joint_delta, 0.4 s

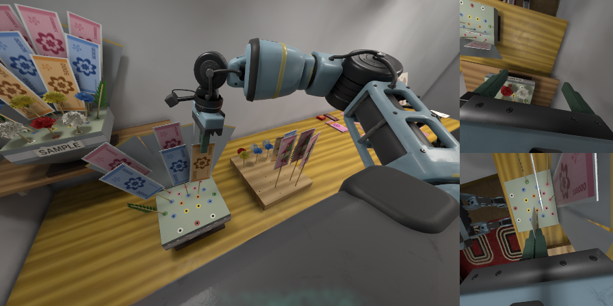R joints 117 36 -97 101 -68 80 -27, 438 -118 362, -1 22 -98, 100 -1 -1, 0. L joints 138 35 -107 53 -68 115 -162, 500 358 571, 0 1 -100, 1 100 1, 110. Torso joints 517. Base. Head -26 41. Camera 88 -37 649, 68 -33 -66, -43 -90 0

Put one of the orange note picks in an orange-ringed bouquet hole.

R489498495506488487506499 B500500500 E500500
